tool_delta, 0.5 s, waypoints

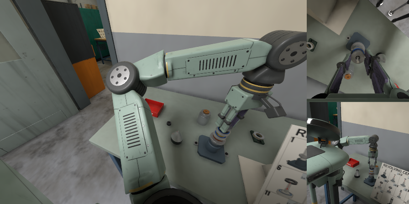R 272 295 242, 0 100 0, -98 0 -20, 36. Base. Camera 480, 0 62 78, 100 0 0

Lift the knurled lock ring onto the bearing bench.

R501501498500500383489 B500500500
